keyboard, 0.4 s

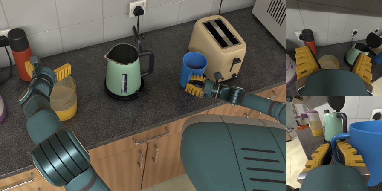R 262 1092 909, -96 0 28, 28 -9 96, 8. L -256 868 776, 2 26 97, 100 0 -2, 87. Camera 1219, 5 79 61, 100 -7 0

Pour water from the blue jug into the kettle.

R> a2 f30 w21 k1 x6
